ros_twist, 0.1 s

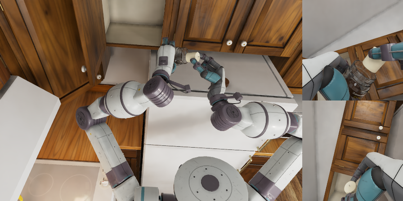R 466 22 926, 52 76 38, 84 -55 -6, 18, tips 22 30 153, 23 82 155, 8 56 79. L 535 118 879, 81 -24 -53, -57 -15 -81, 67, tips 22 -15 153, 30 -101 155, 6 -104 155. Camera -206 219 1387, 68 -3 -73, 3 -100 7

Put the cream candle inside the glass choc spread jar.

right_twist: {linear: {x: 0.047, y: 0.044, z: -0.044}, angular: {x: 0.00, y: 0.00, z: 0.00}}
right_gripper: {position: 0.003}
right_thumb: {thumb_x: 0.000, thumb_y: 0.000, thumb_z: 0.000}
right_index: {index_x: 0.000, index_y: 0.000, index_z: 0.000}
right_middle: {middle_x: 0.000, middle_y: 0.000, middle_z: 0.000}
left_twist: {linear: {x: 0.000, y: -0.002, z: 0.000}, angular: {x: 0.00, y: 0.00, z: 0.00}}
left_gripper: {position: 0.052}
left_thumb: {thumb_x: 0.000, thumb_y: 0.000, thumb_z: 0.000}
left_index: {index_x: 0.000, index_y: 0.000, index_z: 0.000}
left_middle: {middle_x: 0.000, middle_y: 0.000, middle_z: 0.000}
